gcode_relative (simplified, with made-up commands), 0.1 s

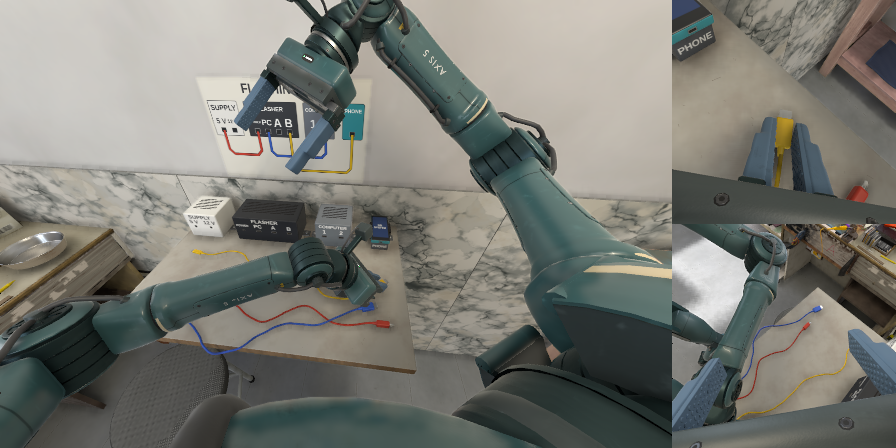R 427 -86 335, -8 73 -68, 90 34 26, 110. L 342 -250 27, 2 -71 -70, -100 -4 1, 15. Base. Head -25 39. Camera 107 -37 439, 70 -33 -63, -43 -90 0

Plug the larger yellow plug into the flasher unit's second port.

T2 G91 G1 X-4.6 Y5.9 Z23.7 A0.0 B0.0 C1.3 S0.0
